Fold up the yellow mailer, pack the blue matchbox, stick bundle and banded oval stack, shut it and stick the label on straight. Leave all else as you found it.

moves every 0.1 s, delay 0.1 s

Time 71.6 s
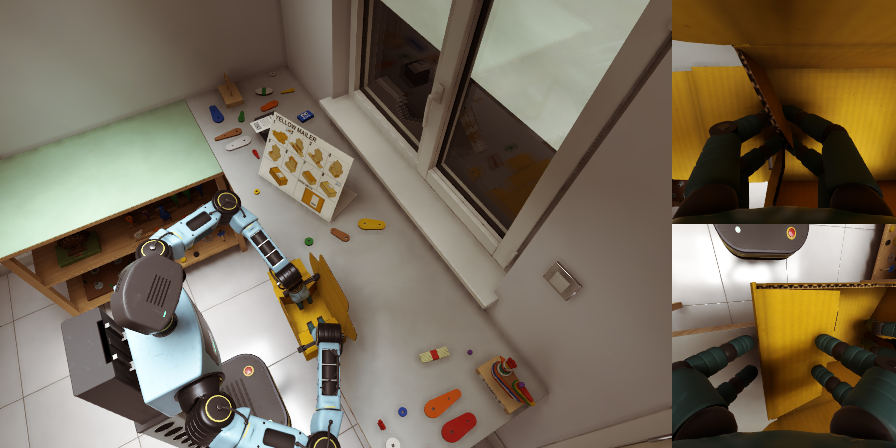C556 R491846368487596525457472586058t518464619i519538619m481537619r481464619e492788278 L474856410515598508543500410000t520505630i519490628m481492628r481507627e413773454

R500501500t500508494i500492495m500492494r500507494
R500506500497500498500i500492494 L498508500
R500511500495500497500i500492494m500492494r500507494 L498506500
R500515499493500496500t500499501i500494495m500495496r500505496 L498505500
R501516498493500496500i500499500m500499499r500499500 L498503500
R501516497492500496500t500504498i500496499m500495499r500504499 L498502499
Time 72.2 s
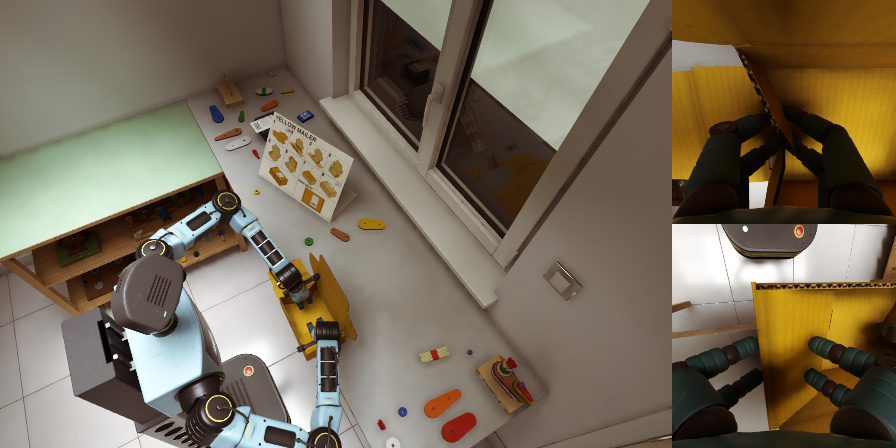C556 R491849368491598519456479587043t519470614i519529613m481528612r481472612e492789281 L474856410515599508543500410000t520505630i519490628m481492628r481507628e413773454

R501514497492500496500i500496500r500504499 L498500499
R501512497492500496500t500505497r500505499
R501511497493500496500t500503498i500496498m500497499r500504498
R501510497493500496500i500496497
R501510496493500496500m500498498r500503498 Lr500491496
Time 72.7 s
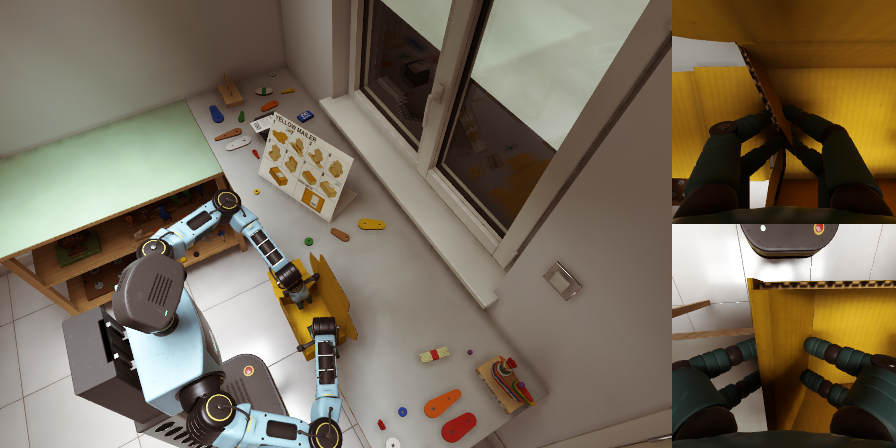C556 R492855366496600508455491589034t519475611i519525612m481524611r481476611e492791286 L473856410515599508544500410000t520505630i519490629m481492628r481508628e412773454

R501509496494500497500t500503497i500496497m500497497r500504497
R501508496495500497500t500504496i500496496m500495496r500505496
R501506496t500506497i500494496m500493497r500507496
Rt500505498i500495497m500494498r500506497
Rt500504499i500495498m500495498r500505498
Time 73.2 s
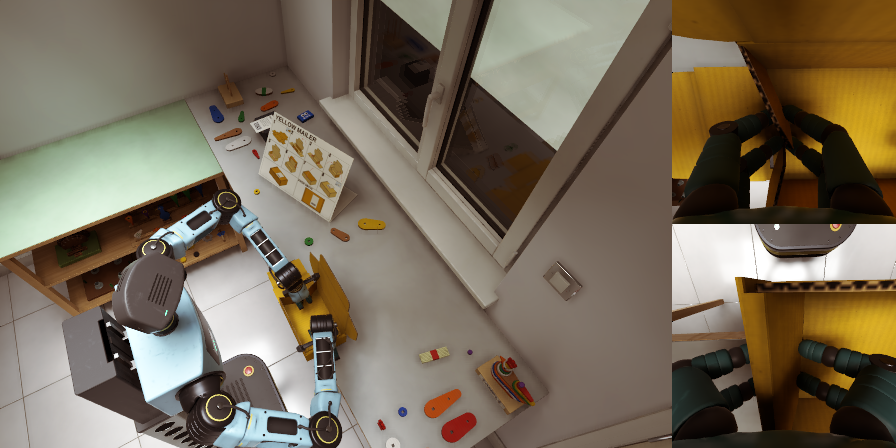C556 R493859365500600500455500589022t519480607i519519607m481518607r481482607e492791289 L473856410515599508544500410000t520505630i519490629m481493628r481508628e412773454

Rt500504499i500495498m500494498r500506498
Rt500504499i500495498m500494498r500506498 L499499500
Rt500504499i500495498m500494498r500507498
Rt500505498i500495498m500494497r500507497
Rt500505498i500495498m500493497r500507497 L500500499
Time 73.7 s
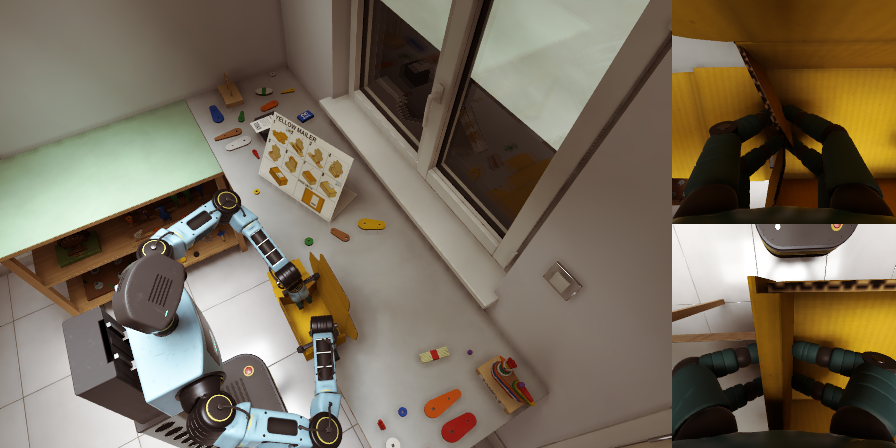C556 R493859364500600500455500589012t519485606i519514605m481513606r481486606e492792289 L473856410515599508544500410000t520505630i519490629m481492629r481507628e412773454

Rt500505498i500494498m500493496r500507496
Rt500505498i500494498m500493496r500508496
Rt500505498m500493497r500508496
Rt500505498i500495498r500509496
Rm500493496r500509495
R498498500t500506497i500494497m500492495r500510494 L500501498500500499500
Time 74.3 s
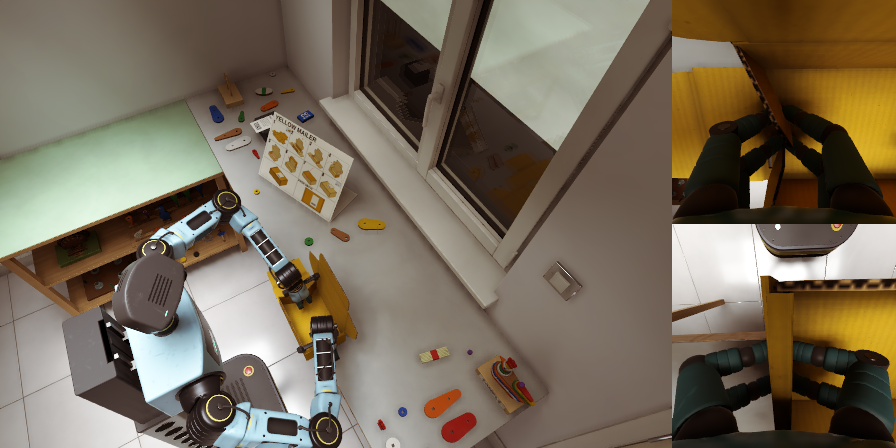C556 R493859364500600500455500589004t519489606i519509605m481509606r481489606e492792289 L473856410515599508544500410000t520505630i519490629m481492629r481507628e412773454

R499498500501500501500t500506496i500493496m500492494r500510493
R499497499502500501500i500493495m500491493
R500497498503500501500i500492494m500490492r500511492
R500497497503500501500
R501497497503500502500t500507495r500511491
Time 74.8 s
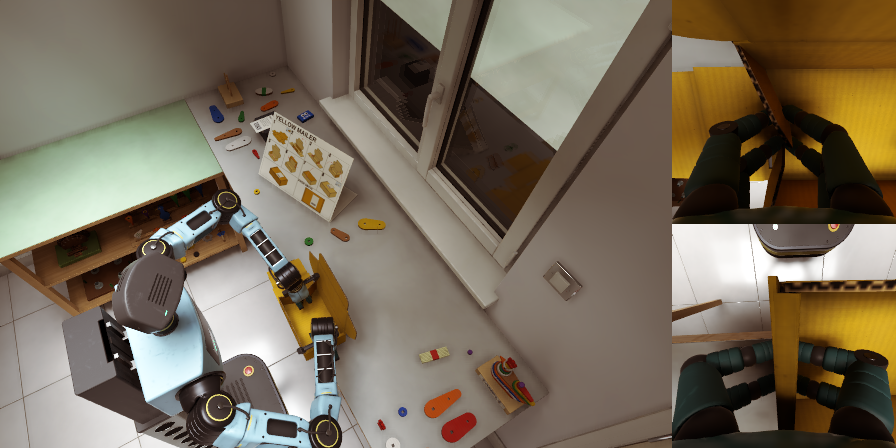C556 R493858364499600503455497589004t519489606i519509606m481509606r481490606e492791287 L473856410516598508544500410000t520505630i519490629m481492629r481507628e412773454

R501497497503500502500
R500497498503500502500
R500497499503500501500
R500497500503500501500i500491493m500489491r500511492
R500497500502500501500
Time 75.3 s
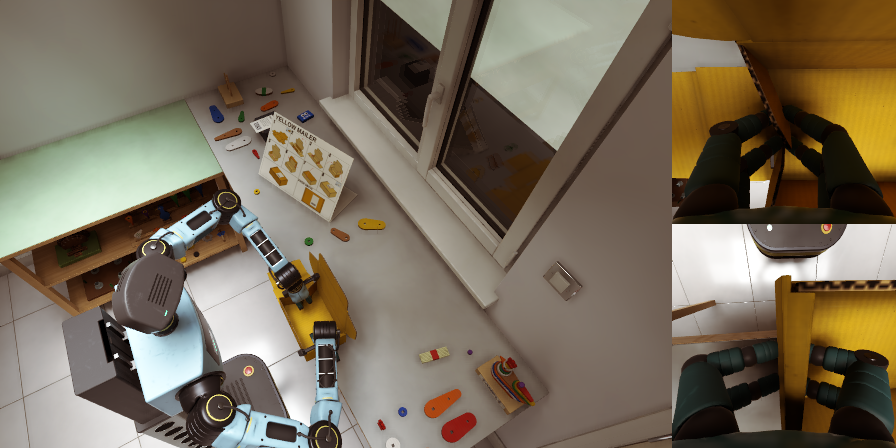C556 R493857363497600507455492589004t519490606i519510606m481510607r481490606e492791284 L473855410516598508544500410000t520505630i519490629m481492629r481507628e412773454

R500497500502500501500
R499497499502500501500
R499497499502500501500
R499498499502500501500
R500498500502500501500
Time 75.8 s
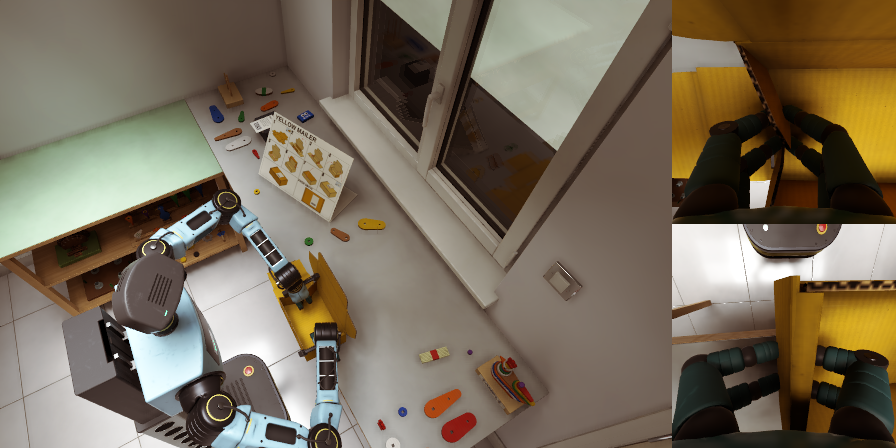C556 R493856363495599510455489589004t519490606i519510606m481510607r481490606e491791282 L473855410516598508544500410000t520505630i519490629m481492629r481507628e412773454

R500498500503500501500t500506496i500490492m500488489r500510493
R500498500503500502500
R499498499503500502500
hold
R499498499
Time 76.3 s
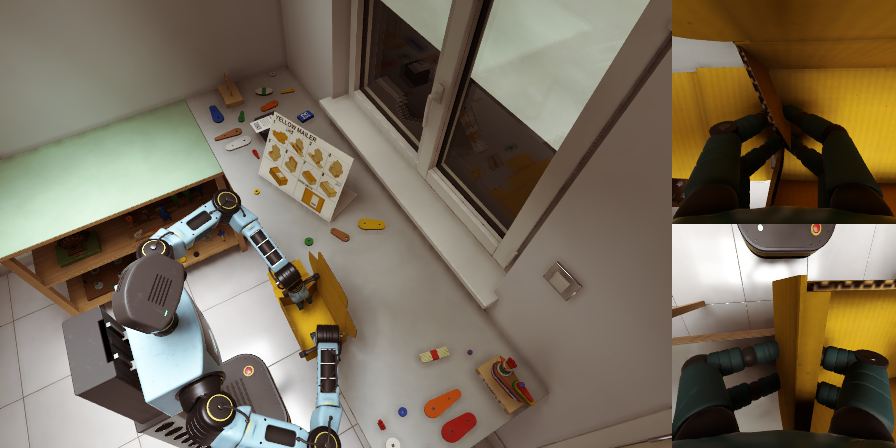C556 R493856363493599513455485588004t519490606i519510607m481510607r481490606e491790281 L474855410516598508544500410000t520505630i519490629m481492629r481507628e412773454

hold
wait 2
R500503500498500499500t500504498i500491493m500489490r500509495
R500508500496500498500t500503499i500493494m500491491r500507497
R499511500495500497500t500502499i500494495m500492492r500505497
R499511500495500497500t500502499i500495496m500493493r500504498
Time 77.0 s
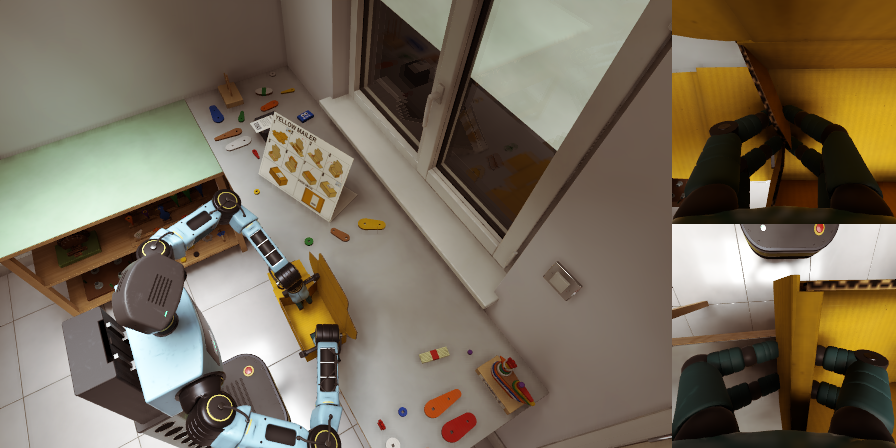C556 R493857363494599510455488589004t519490607i519510607m481510607r481490606e491791282 L474855410516598508544500410000t520505630i519490629m481492629r481507628e412773454

R499511500495500497500t500502499i500496497m500494494r500504498
R499511499494500497500t500502500i500497498m500495495r500504499
R499514499494500497500t500501500i500498499m500495496r500503499
R499517500495500498500m500497499r500504499 L500501500
R499517500
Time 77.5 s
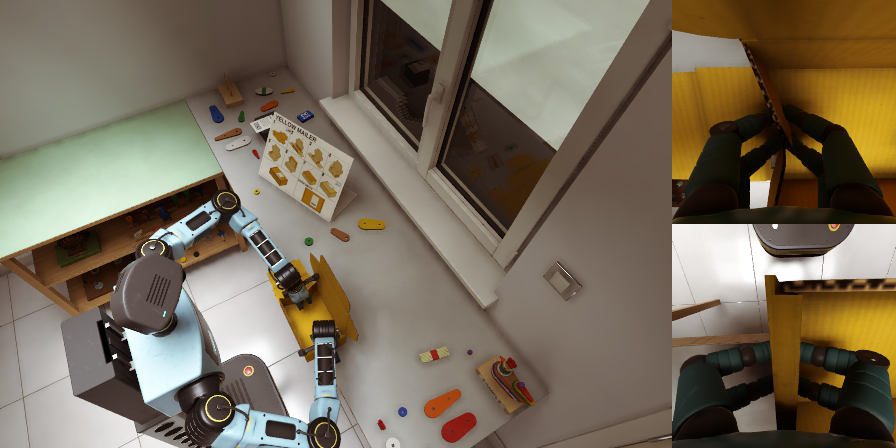C556 R494861363499600502455498589005t519489607i519510605m481509604r481489605e491792286 L473856410516598508544500410000t520505630i519490629m481492629r481507628e413773454

R499514500m500498501r500504499
R499513500499500500500
R499514500r500503500
hold
hold
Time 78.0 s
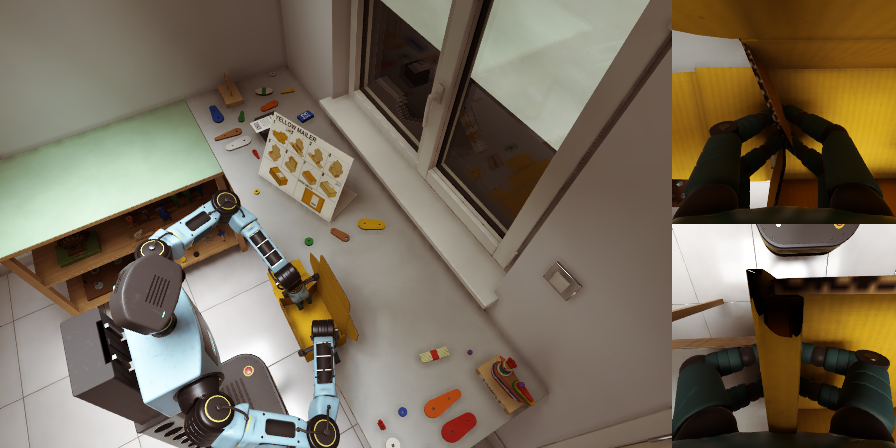C556 R494862363501600501455500589005t519489607i519510605m481510605r481489605e491793288 L473855410516598508544500410000t520505630i519490629m481492629r481507628e413773454

R498510499
R498508499
R498507499
hold
hold
Lm500509496
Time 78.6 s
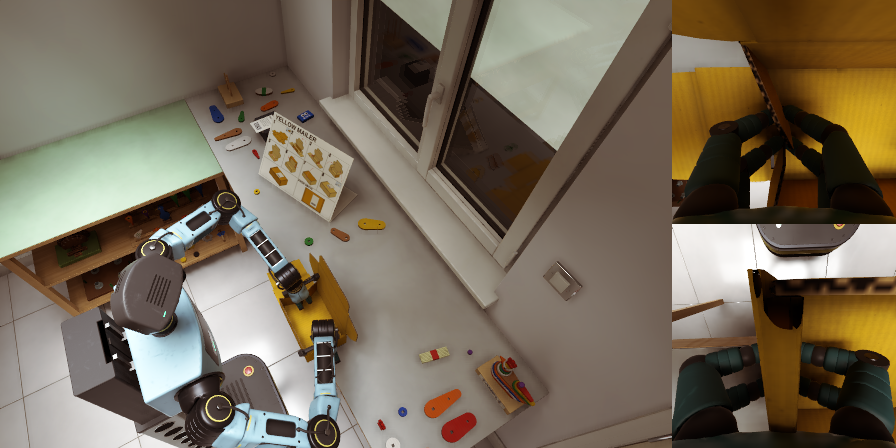C556 R494862363500600501455500589005t519489607i519510605m481510605r481489605e491793288 L473856410516598508544500410000t520505630i519491629m481492629r481507628e413773454

Lt500504502i500501501m500500501r500500501
Lt499524506i500480507m500479507r500522507
Lt499542505i500461506m500460506r500540506
Lt499547501i500447501m500445502r500555502
Lt500539495i500458497m500451499r500547499
R499508500 Li500475495r500531495
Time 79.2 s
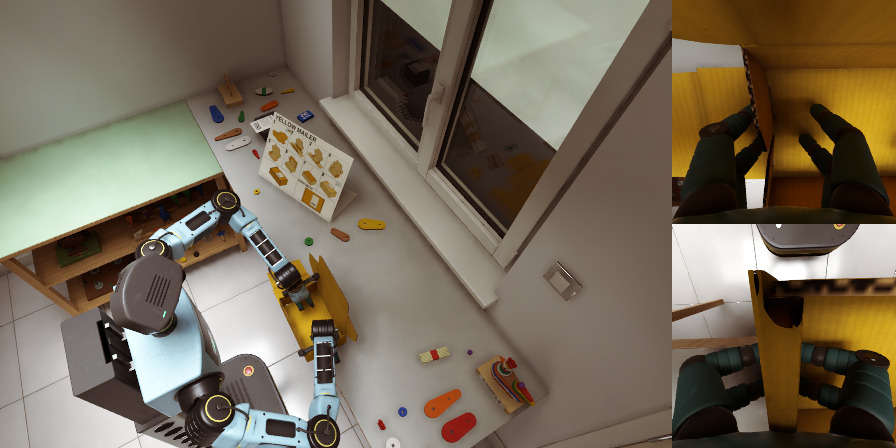C556 R494862363500600501455500589005t519489607i519510606m481510605r481489605e491793288 L473854409516598507544500410069t519544637i519459636m481470635r481535636e413773454

Lm500473492
Lm500483493
Lm500488494r500503499
Lm500499500
Rt500503499i500497499m500496499r500505499 L500496500m500505503r500501500
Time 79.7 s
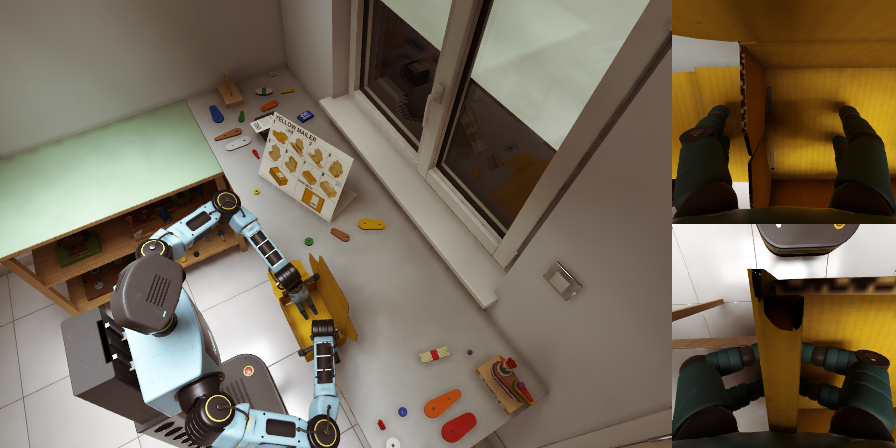C556 R494862363500600501455500589005t519489607i519510606m481510605r481489605e491793288 L473856410516598508544500410112t519566631i519434631m481428628r481566631e413773454

Rt500504497i500495497m500494497r500507497 L500478500m500507503r500499500
Rt500505497i500494496m500493497r500508496 L498458502m500505502
L491448507499499498500
L482450514497499497500
L472465523495499495500
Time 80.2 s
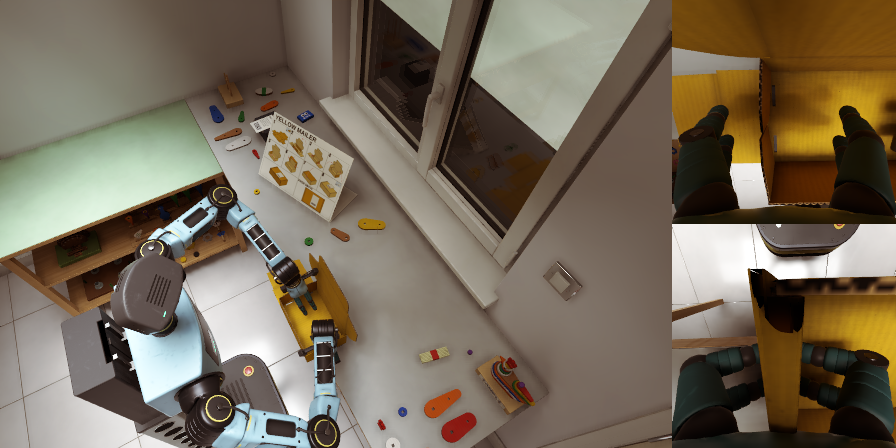C556 R494862363500600501455499589004t519489606i519509605m481509605r481490605e491793288 L472844411517598507544499410112t519566631i519434631m481433631r481566631e410768457

L464481531493499495500
L458499537492499495500
L455510540490499495500
L454517541490500496500
L457517539490500496500
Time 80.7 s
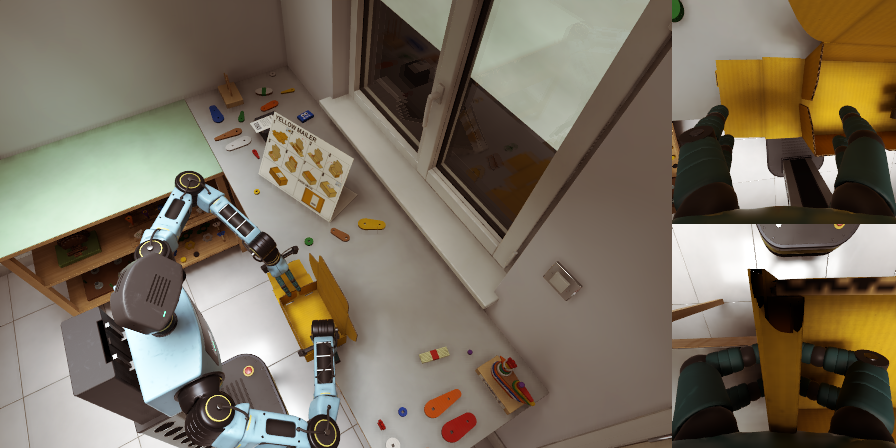C556 R494862363500600501455500589004t519489606i519509605m481509605r481490605e491793288 L457836424525597497545486412112t519566631i519434631m481433631r481566631e381764466

L470512526493500497500
L485506513
hold
hold
hold
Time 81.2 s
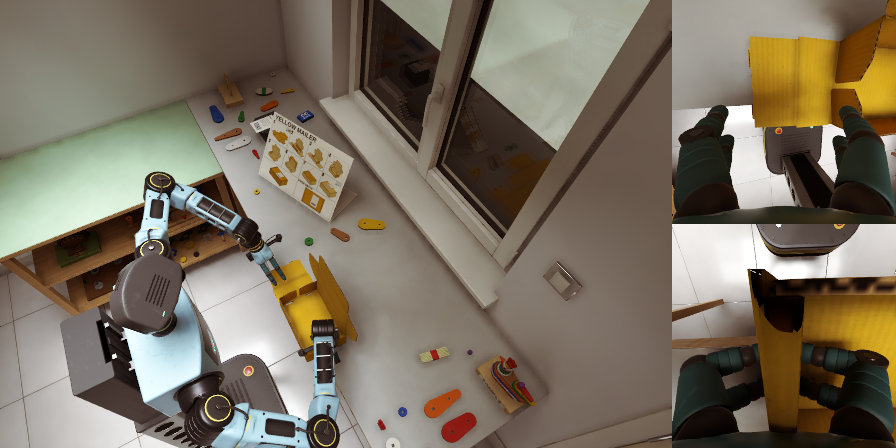C556 R494862363500600501455500589004t519489606i519509605m481509605r481490605e491793288 L445841434530595488543475413112t519566631i519434631m481433631r481566631e361764465

L482511504497498500500
L464522510494495499500
L451530513491493498500
L450532514491494498500
L456536516490495498500
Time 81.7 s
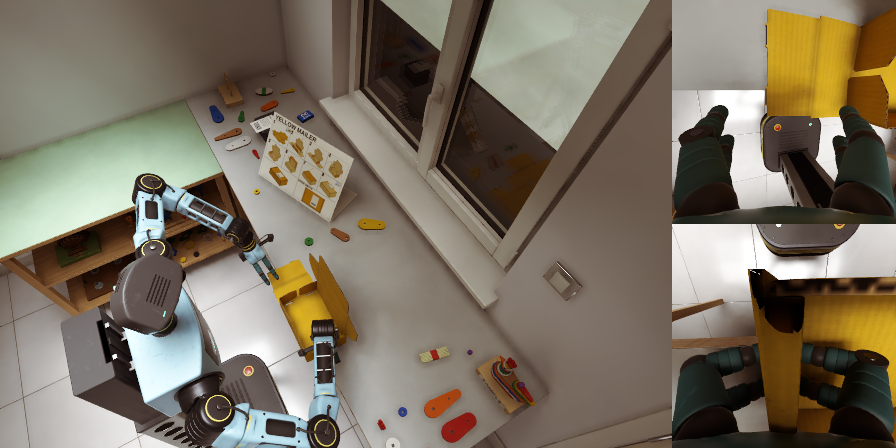C556 R494862363500600501455500589004t519489606i519509605m481509605r481489605e491793288 L435847437531594483547470417112t519566631i519434631m481433631r481566631e351763462

L464539517490497497500
L474541517490498497500
L483540515492499497500
L494537512495500498500
L502531510497500498500
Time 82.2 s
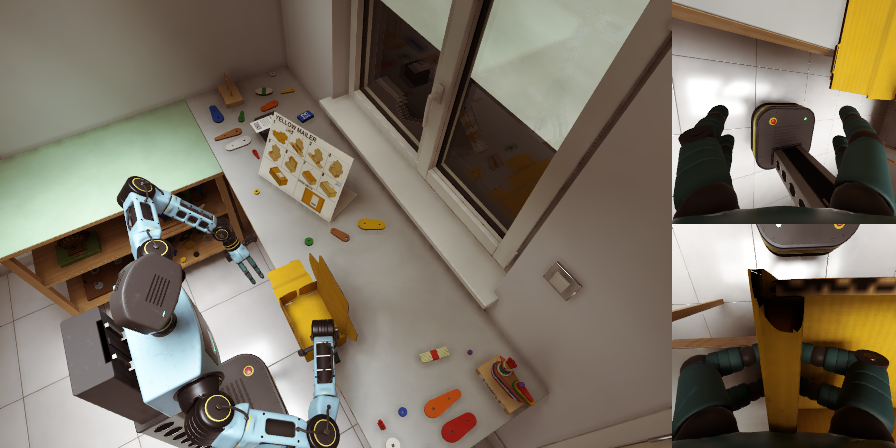C556 R494862363500600501455500589004t519489606i519509605m481509605r481490605e491793288 L420864444536588470549455426112t519566631i519434631m481433631r481566631e345763459

L511521508498500499500
L517512508
L521502507
L521495505e514501505
L517487499
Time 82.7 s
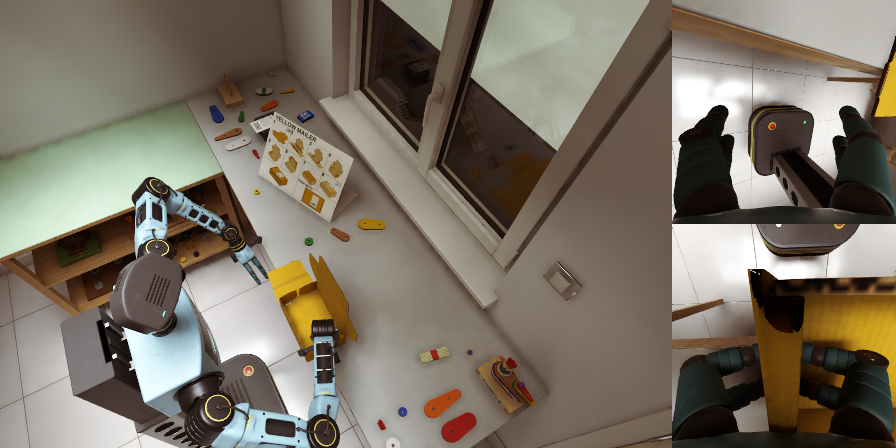C556 R494862363500600501455500589004t519489606i519509605m481509605r481489605e491793288 L425873448538587467549451427112t519566631i519434631m481433631r481566631e354768462

L512479495
L508472491
L506468491
L506467491501502500500t499501499
L506467493502504499500
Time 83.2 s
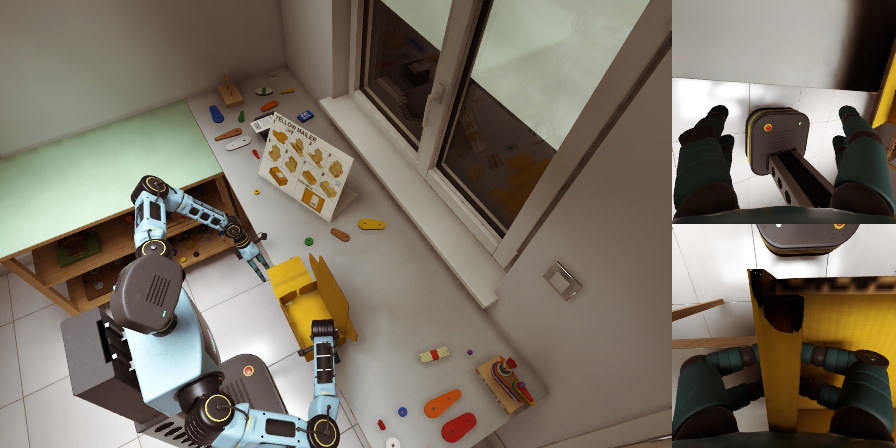C556 R494862363500600501455500589004t519489606i519509605m481509605r481489605e491793288 L430864446538587468549452427112t519565632i519434631m481433631r481566631e352765462

L508472495505508499500
L510477498509511498500
L513482500510514498500
L516484501510513498500
L524486503507510498500
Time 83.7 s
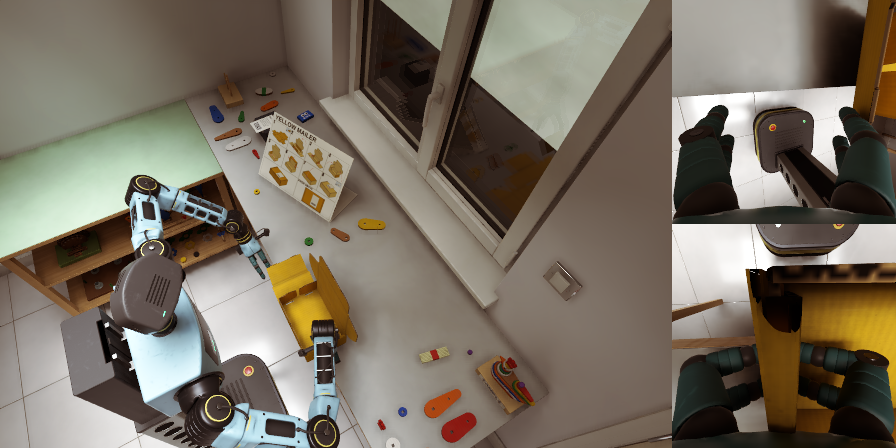C556 R494862363500600501455499589004t519489606i519509605m481509605r481490605e491793287 L434852445536589472538458417112t518565631i519434631m481433631r481566631e349763461

L532487505
L537488507500502499500t501502500
L537489507
L526493505
L513496502
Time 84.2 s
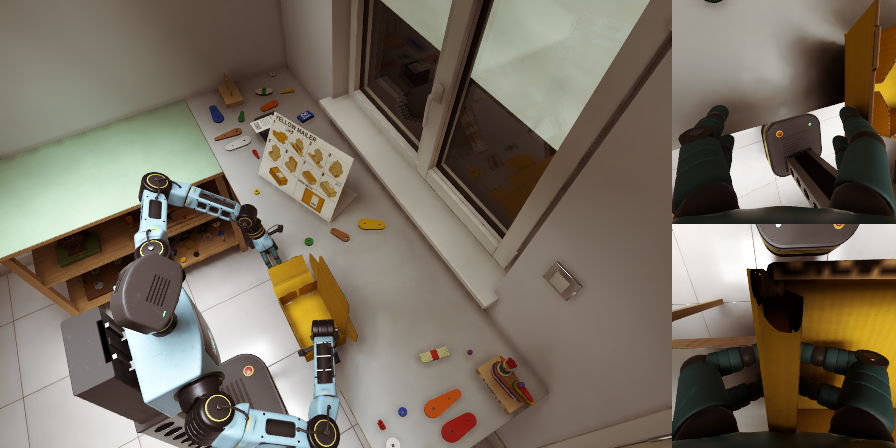C556 R494862363500600501455499589004t519489606i519509605m481509605r481490605e491793287 L447846447535590473529462412112t518566631i519434631m481433631r481566631e359764464

hold
hold
hold
L504496494499498500500t500494499i500506500m500506500r500493500
L508491487498496501500t500488499i500512500m500512500r500487500
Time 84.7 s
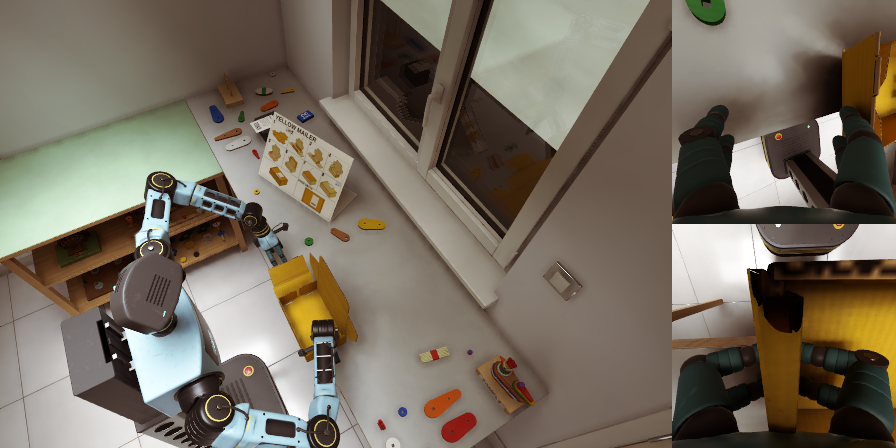C556 R494862363500600501455499589004t519489606i519509605m481509605r481490605e491793287 L450845447535590473529462412112t519566632i519434631m481434631r481566631e362764465

L511487482498494502500i500512500m500512500r500488500
L511487480498494502500t500489500i500511500m500511500r500488500e510496502
L511487478499494502500t500488498i500511500m500511500r500488499e511496502
L511487477500495502500t500488493i500512496m500511497r500488494e513496502
L511487476501496502500t500488488i500511492m500511493r500487488e514497502
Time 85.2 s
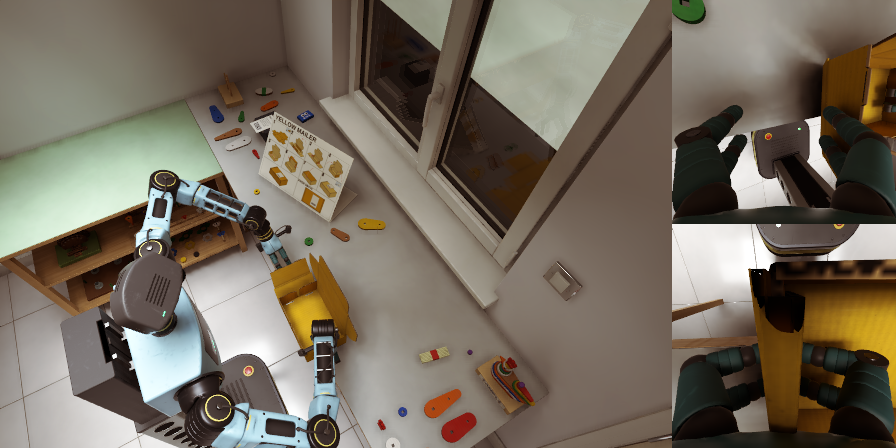C556 R494862363500600501455499589004t519489606i519509605m481509605r481489605e491793288 L454840440535590474537461416083t519548631i519449631m481449631r481549631e365763465

L510488475501497502500t500494491i500508492m500511488r500494491e516496502
L512488474502498502500t500496494i500506491m500506491r500496492
L513489472503499502500t500499500i500503500m500503500r500499500
L514490473505499502500t500493498i500511499m500509501r500491498
L513492475505500502500t500500499i500501497m500501498r500500499
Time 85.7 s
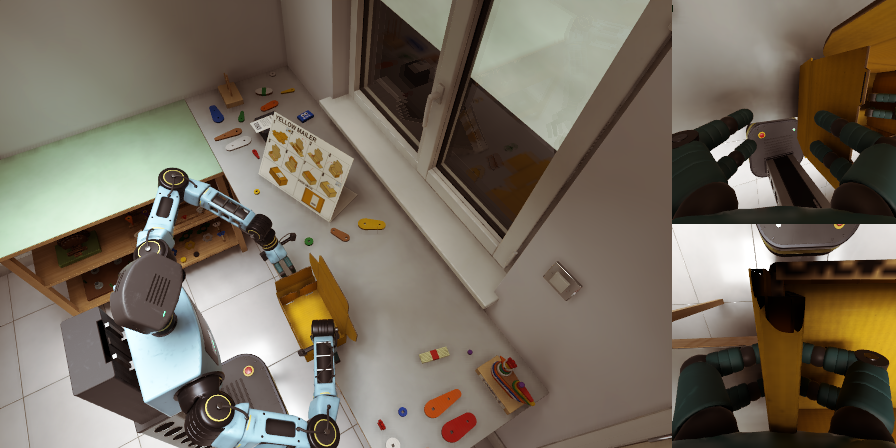C556 R494862363500600501455500589004t519489606i519509605m481509605r481490605e491793288 L460834428533592478542465416058t519536620i519462623m481462623r481536621e373761466

L512496476504500502500m500500495
L512501476503500501500m500497496r500505498
L512506477r500505498
L511510478
L510514480499500500500r500504500
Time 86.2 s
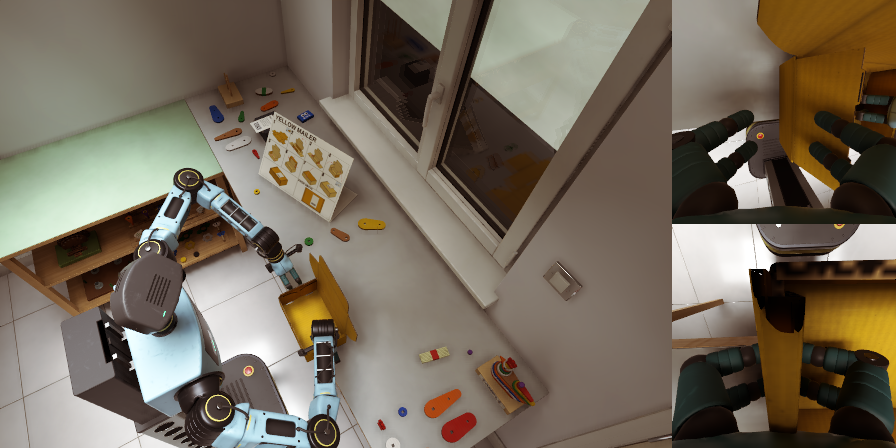C556 R494862363500600501455500589004t519489606i519509605m481509605r481489605e491793288 L465834418531594483543470415057t519536619i519463619m481464619r481535618e385761466

L510517480r500505501
L510520482r500506502
L510520484501500500500r500507502
L508520488502500500500r500507502
L506517491503500501500e518504494
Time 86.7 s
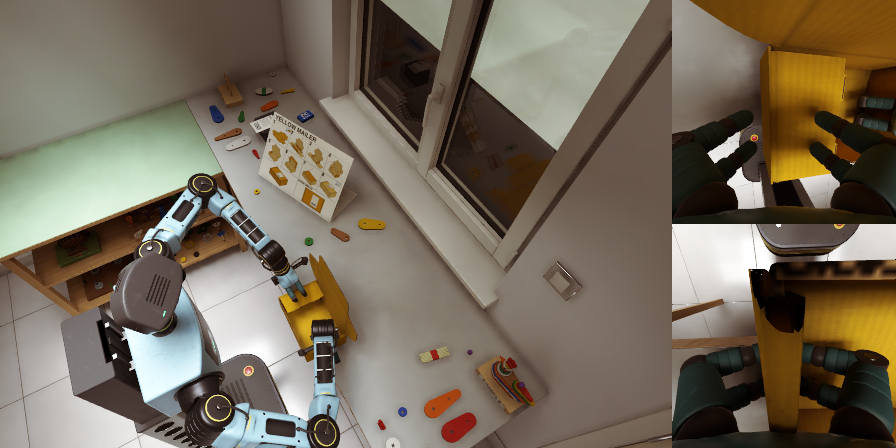C556 R494862363500600501455500589004t519489606i519509605m481509605r481490605e491793288 L469842410531594483543470415057t519536618i519463619m481463619r481536618e395765463

L503512495r500505501
hold
hold
Lr500503500
Lr500502500
L501501500t500492494i500508494m500508494r500493495
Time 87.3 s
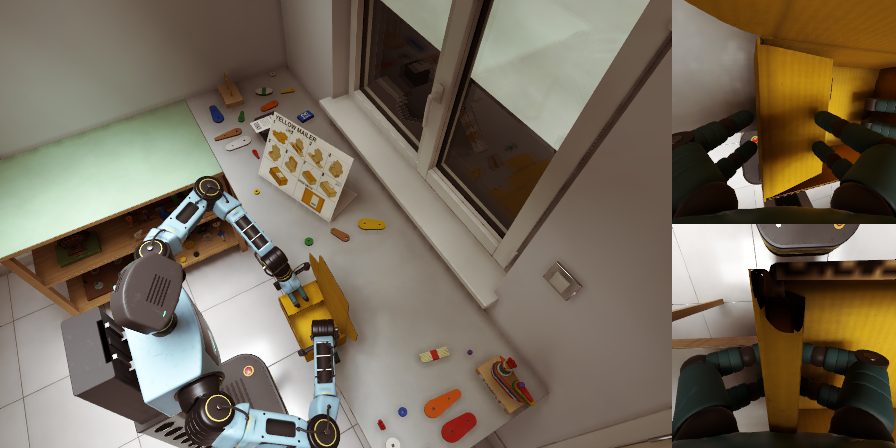C556 R494862363500600501455500589004t519489606i519509605m481509605r481490605e491793288 L471846408530594485544472414057t519536618i519463619m481463619r481539620e399766462

L501505500503500501500r500492494
L501509500505500502500t500493495i500507494r500492494
L500513501507500503500t500496497i500504496m500497502r500494495
L500514502508500503500t500497497i500499500r500501500
L499514503508500503500i500499501r500502501
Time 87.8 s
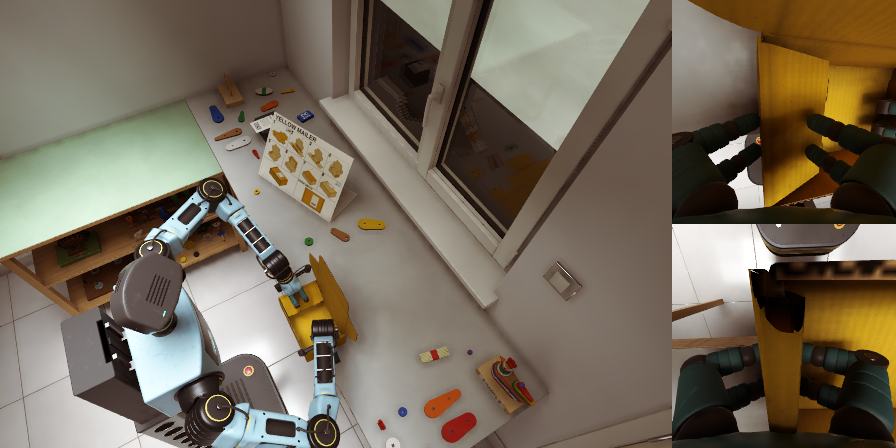C556 R494862363500600501455500589004t519489606i519509605m481509605r481490605e491793288 L471849408528596490544478413039t519527612i519472612m481468615r481529613e402767461

L499513503508500503500t500497498m500498501
L499511503508500504500t500496499
L499510503508500504500t500496499
L499509503508500504500t500495499r500501501
L499509503507500503500t500495500
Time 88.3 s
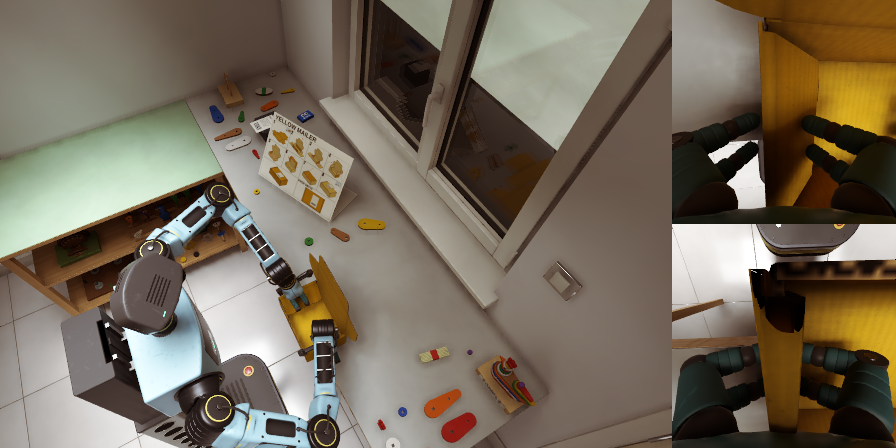C556 R494862363500600501455500589004t519489606i519509605m481509605r481490605e491793288 L470854410522597502545491411036t519522609i519470614m481465617r481531614e408768458

L499508503506500503500t500498499i500505498m500506499r500494498
L498507504505500502500t500499499i500506498m500507498r500493497
L498505504t500499499i500507497m500508497r500492496
L498503504i500504498
L498501504499499500500t500498500r500497498
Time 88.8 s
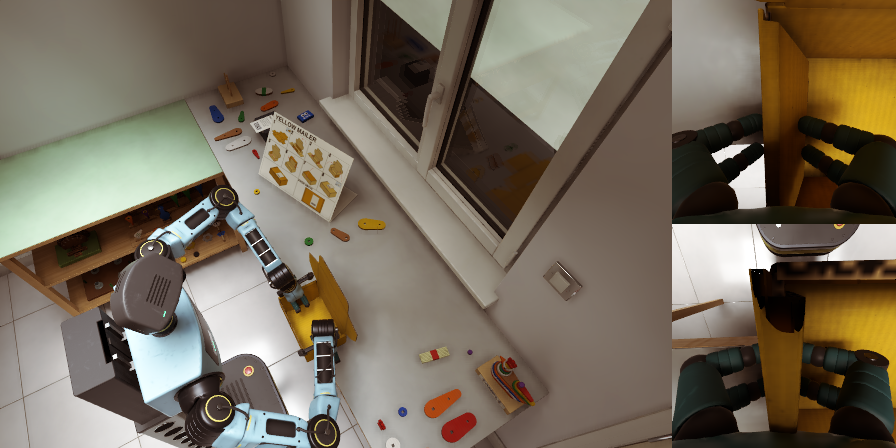C556 R494862363500600501455500589004t519489606i519509605m481509605r481490605e491793288 L470857411519598509545500411026t519519607i519476611m481472615r481525612e411769456

L498500503498499500500t500496500i500502498m500505496r500497498
L498499503497500499500t500496499i500503498m500506496r500497498
L498498504497500499500t500495498i500503498m500505496
L498498505496500498500t500493497i500504497m500505496r500496497
L499497504t500491497i500505496m500505495r500494495
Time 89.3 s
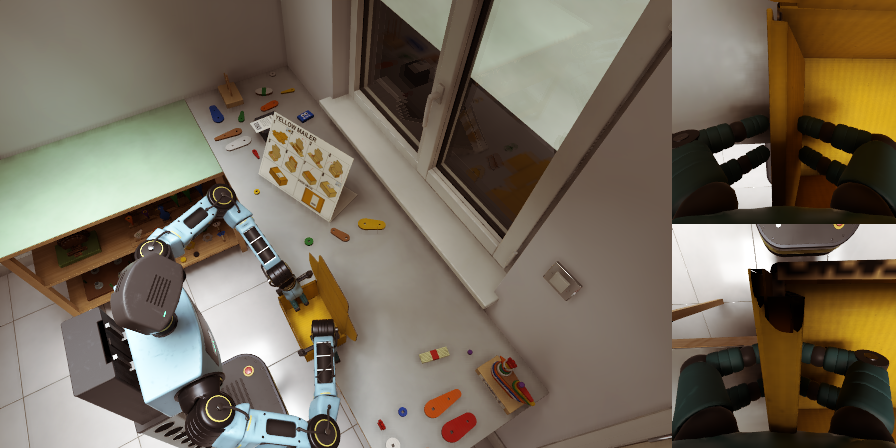C556 R494862363500600501454499589004t519489606i519509605m481509605r481490605e491793288 L469856412520598506545496411022t519518608i519480609m481479611r481522610e409769457

L499497504497500498500t500490497r500493495
L499497503497499498500t500490496i500504497m500503497
L499497503497499498500t500491495m500502499
L499497503497499498500t500491494m500502499
Lt500491493i500503498m500503499
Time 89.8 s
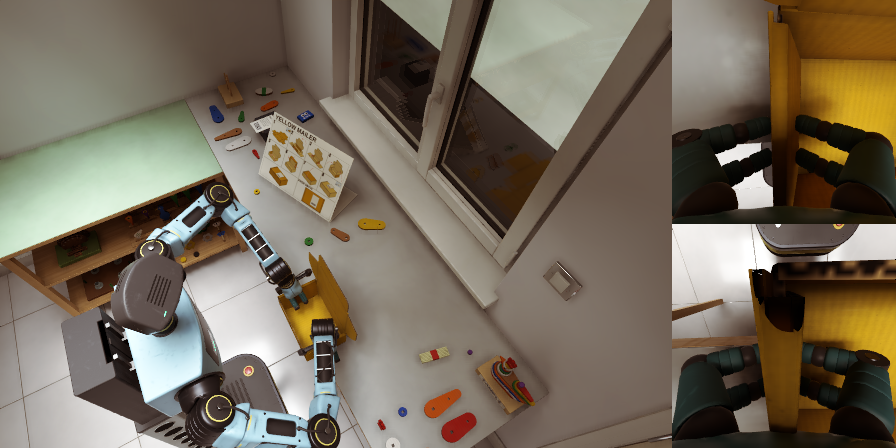C556 R494862364500600501454500589004t519490606i519510605m481510605r481490605e491793288 L469855412522597502545492411016t519515610i519484606m481483606r481518607e407769458

L499497504497499499500t500490493i500504498r500496499
Lt500490492m500503498r500495498
L499497504497499499500t500489492i500504498m500504498
L499497504497500498500t500489491i500505497
Lt500488491m500505497r500495497
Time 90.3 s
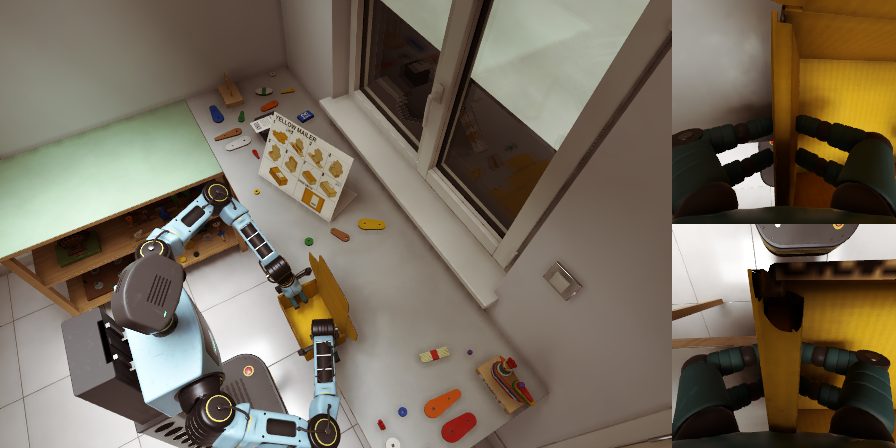C556 R494862364500600501454499589004t519490606i519510605m481510605r481490605e491793288 L469855412523597499545489411015t519515610i519485605m481484606r481518607e405769459

L499498504497499498500t500488490i500505497r500494497
L499498503497499498500
Lt500487489i500506496m500506496r500493496
L499498504
hold
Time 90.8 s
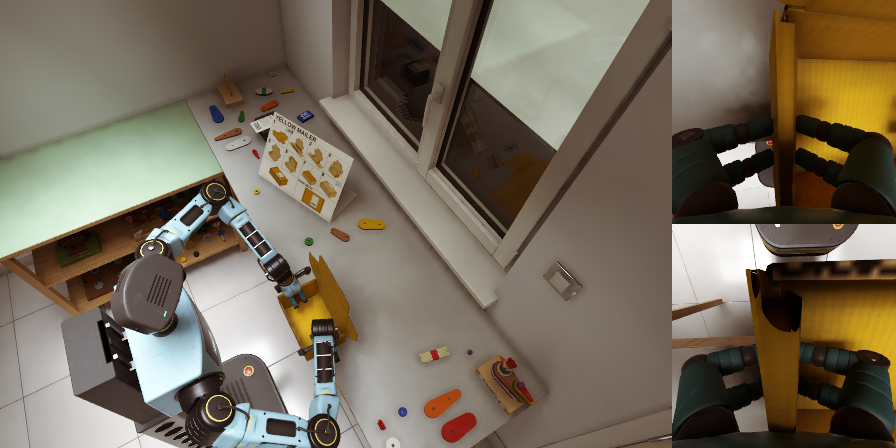C556 R494862364500600501454499589004t519490606i519510605m481510605r481490605e491793288 L469854412525597496544485411013t519515609i519485605m481485605r481517607e403769460

hold
Lt500488490i500506497m500506497r500495499
hold
Lt500490491r500499501
hold
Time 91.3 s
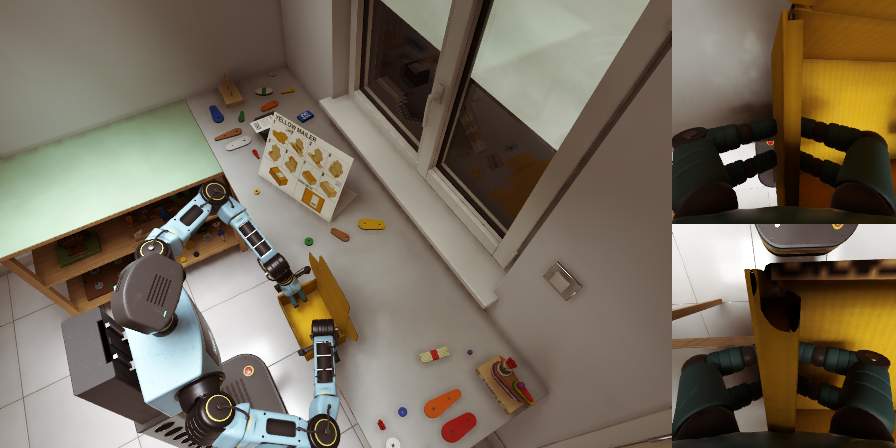C556 R494862364500600501454499589004t519490606i519510605m481510605r481490605e491793288 L469854412525597496544485411006t519511607i519488603m481487604r481512606e403769460

L500498502499499499500t500487491i500508497m500506496r500496500
Li500507498r500491493
L500497501
L500498501498499499500
L500498501i500507496m500506496
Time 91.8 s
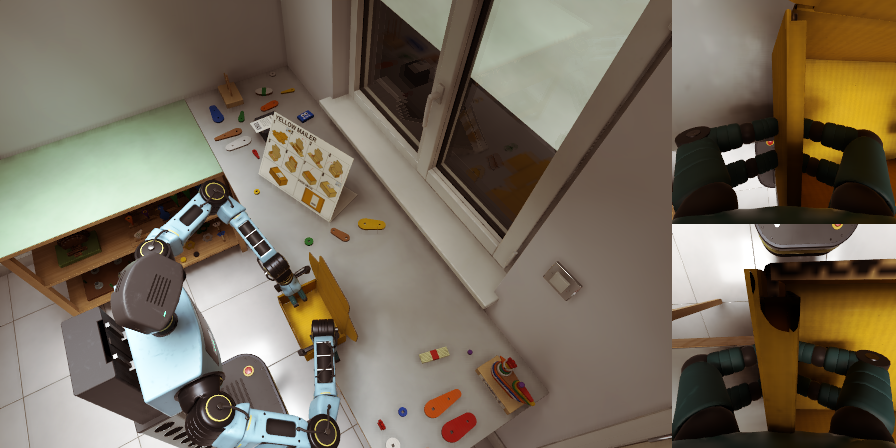C556 R494862364500600501454499589004t519490606i519510605m481510605r481490605e491793288 L469854412525597496544485411003t519509607i519489604m481488604r481509605e403769460

hold
hold
L500502501501499500500t500489491i500505498m500504498r500497496
L499506501503499501500t500490492i500503499m500502499r500498497
L499509501504499502500t500491493i500502500m500501500r500499498
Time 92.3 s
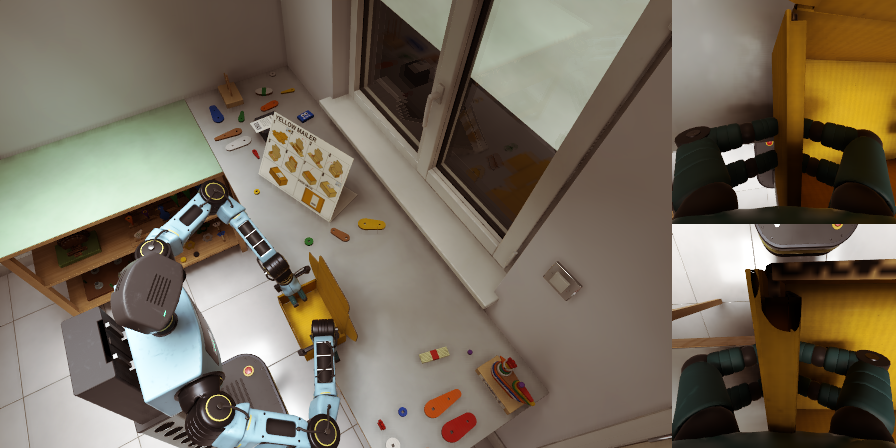C556 R494862364500600501454499589004t519490606i519510605m481510605r481490605e491793288 L469855413526597496544485412003t519508607i519489604m481488604r481509605e402769460

L499510501504499503500t500492494i500501501m500500501r500500499
L499511500505499503500t500493494r500501500
L499514500505499503500t500493495i500501501m500500501
L498517500505499503500t500494496m500500501r500501500e512505493
L497518500504499503500t500497501i500503500r500501501
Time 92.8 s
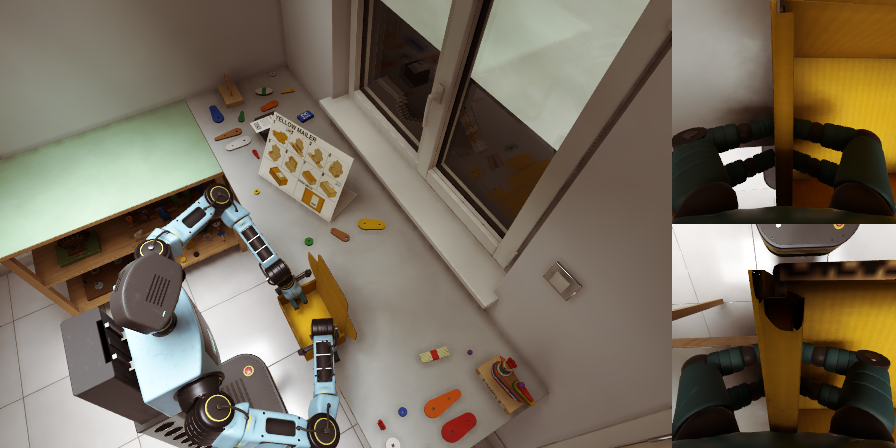C556 R493862364500600500454500589004t519490606i519510605m481510605r481490605e491793288 L469858413522597504545493411004t519506604i519486605m481486605r481510605e407770458

L498517501504499503500m500501500
L498515501503499502500
L498515501i500503499m500500499r500501500
L499516501501500501500t500497500
L499517501
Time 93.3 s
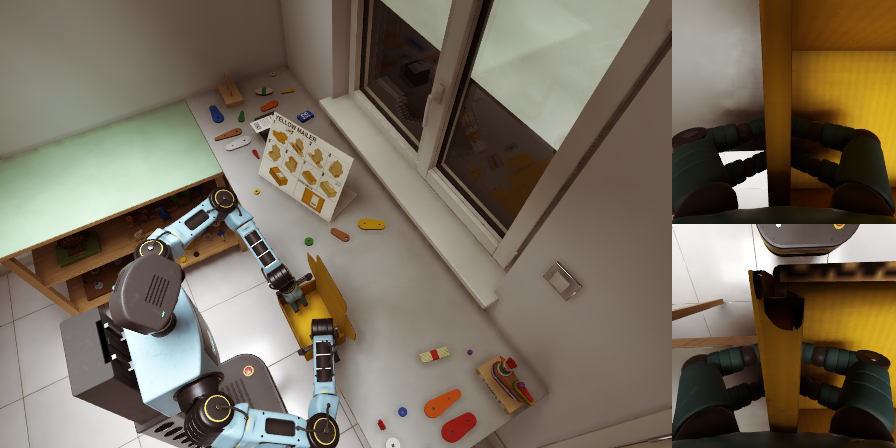C556 R493862364500600500454500589004t519490606i519510605m481510605r481490605e491793289 L468861413519598509545499411004t519507606i519486605m481486605r481511605e410771456

L499518501
L499518501501499499500
hold
L499515501
L499512502
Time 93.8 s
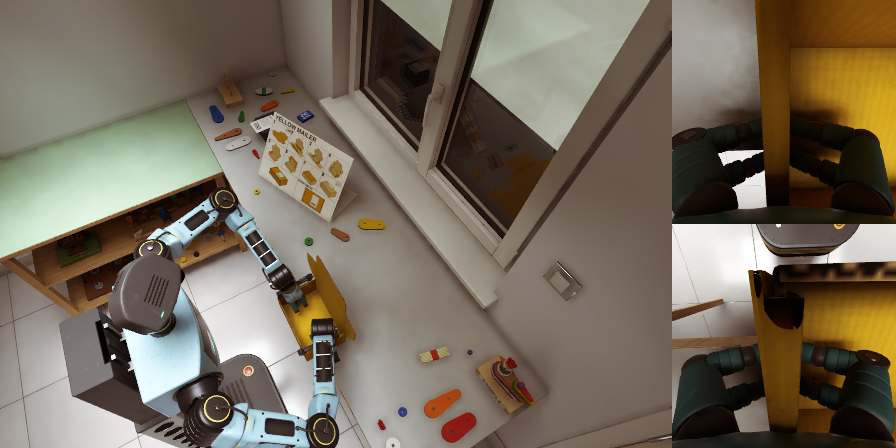C556 R493862364500600500454500589004t519490606i519510605m481510605r481490605e491793289 L468862413517598508545500411004t519507606i519486605m481485605r481512605e411771455

hold
hold
L500512501
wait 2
R500501497 L499506501
R501496498 L500500503
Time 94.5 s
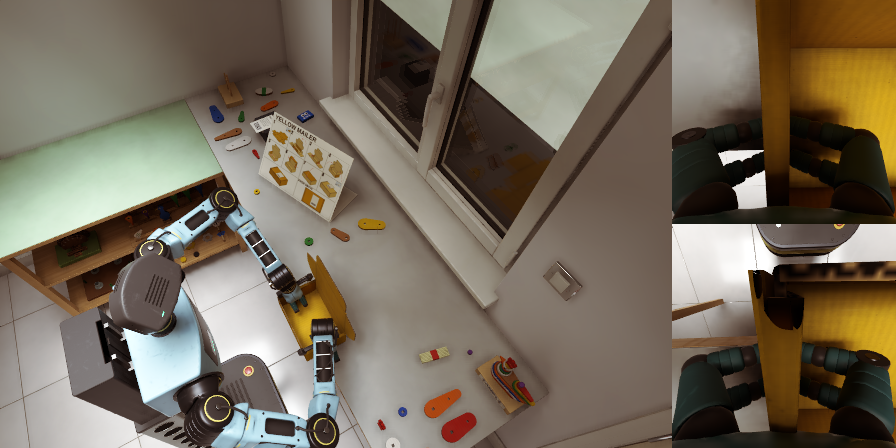C556 R493862364500600500454500589004t519490606i519510605m481510606r481490605e491793289 L468862413517598508545500411005t519507607i519486606m481485605r481512605e411771455

R506495507 L505499511
R512496517m500492495 L511500520
R515497524 L514500527
R517499527500499500500 L516501530
R517499528 L516501530500498499500
